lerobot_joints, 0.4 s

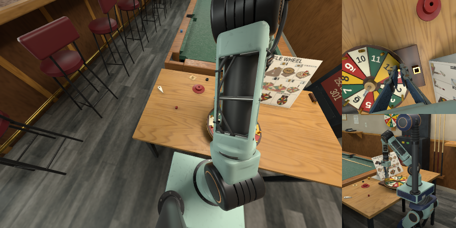R joints -29 37 -52 111 38 51 47, 474 -87 106, 0 1 -100, 100 0 0, 9. Torso joints 339. Base. Camera -14 151 660, 50 12 -86, 24 -97 0
{"j1.pos": -28.9, "j2.pos": 37.2, "j3.pos": -51.6, "j4.pos": 111.2, "j5.pos": 38.5, "j6.pos": 50.6, "j7.pos": 47.2, "grip.pos": 6, "t1.pos": 339.4, "forward.pos": 0.0, "left.pos": 0.0, "turn_left.pos": 0.0}

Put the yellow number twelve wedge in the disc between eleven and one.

{"j1.pos": -29.0, "j2.pos": 37.7, "j3.pos": -50.9, "j4.pos": 111.9, "j5.pos": 39.0, "j6.pos": 49.0, "j7.pos": 46.5, "grip.pos": 0, "t1.pos": 339.3, "forward.pos": 0.0, "left.pos": -0.1, "turn_left.pos": 0.0}
